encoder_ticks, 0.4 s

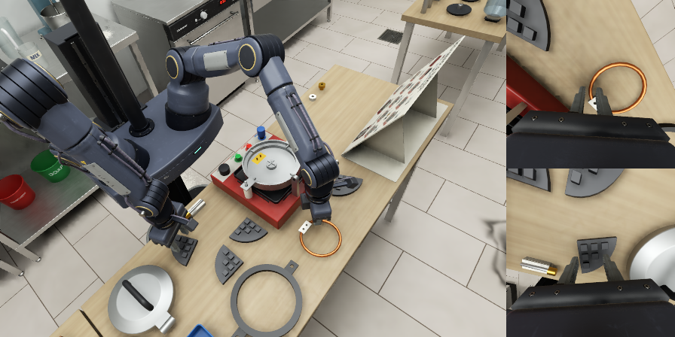R joints -16 37 -18 127 -28 19 7, 353 -190 884, 0 1 -100, 37 -93 0, 46. L joints -7 69 2 60 -26 57 68, 616 107 865, 0 0 -100, 71 -71 0, 20. Torso joints 580. Base. Camera 848 -300 1692, -47 41 -78, 76 64 -12
1871,2473,1845,3493,1726,2267,2123,46,1970,2830,2069,2727,1752,2698,2820,20,580,0,0,2048

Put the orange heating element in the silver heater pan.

1871,2473,1845,3494,1726,2267,2123,46,1973,2845,2066,2722,1751,2686,2820,20,580,0,0,2048
